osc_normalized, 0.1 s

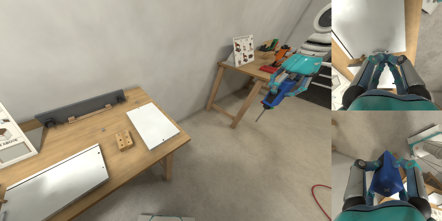R 536 -417 257, 1 0 -100, -33 94 0, 34, tips 0 -23 121, 23 0 121, 0 25 122, -24 0 122. L 152 479 58, 3 10 -99, -34 -94 -10, 2, tips 0 7 123, 7 0 124, 0 -8 123, -8 0 123. Base. Head 2 42. Camera 160 3 481, 74 3 -67, 3 -100 0

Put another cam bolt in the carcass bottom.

[0.000, 0.000, 0.000, 0.000, 0.000, 0.000, 0.69, 0.000, 0.000, 0.000, 0.000, 0.000, 0.000, 0.000, 0.000, 0.000, 0.000, 0.000, 0.000, 0.000, 0.000, 0.000, 0.000, 0.000, 0.000, 1.00, 0.000, 0.000, 0.000, 0.000, 0.000, 0.000, 0.000, 0.000, 0.000, 0.000, 0.000, 0.000, 0.000, 0.000, 0.000, 0.000, 0.000]
